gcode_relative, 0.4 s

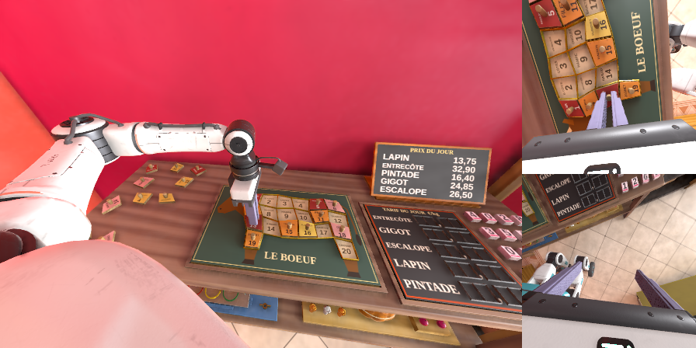R 335 -382 269, 0 0 -100, 0 -100 0, 128. L 395 262 43, 3 -8 -100, -89 -45 1, 11. Base. Head 36 38. Camera 140 51 467, 64 46 -62, 59 -81 0

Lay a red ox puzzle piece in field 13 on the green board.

T2 G91 G1 X0.1 Y0.0 Z-3.9 A0.0 B0.0 C0.0 S28.3
